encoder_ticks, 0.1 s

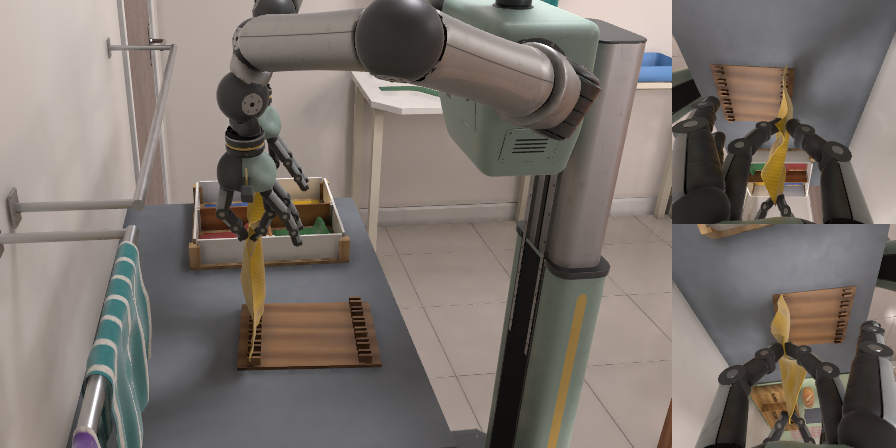R joints 129 14 -129 108 -45 26 10, 498 -36 277, 1 12 -99, -99 10 0, 0, tips 0 -9 145, 23 89 140, 0 5 148, -23 89 140. L joints 116 34 -114 105 -71 21 -26, 520 153 272, -2 -10 -99, 99 -11 -1, 0, tips 0 11 146, 23 -78 145, 0 -6 149, -23 -79 145. Torso joints 800. Base. Camera 552 1204 800, -15 -89 -44, -99 15 3
3515,2212,585,3282,1533,2348,2157,0,0,-9,145,23,89,140,0,5,148,-23,89,140,3366,2439,750,3248,1246,2285,1756,0,0,11,146,23,-78,145,0,-6,149,-23,-79,145,800,0,0,2048

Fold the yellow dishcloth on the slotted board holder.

3515,2212,585,3282,1533,2348,2157,0,0,2,141,23,89,140,0,-12,140,-23,89,140,3366,2440,750,3248,1246,2284,1756,0,0,-1,141,23,-78,145,0,12,140,-23,-79,145,800,0,0,2048
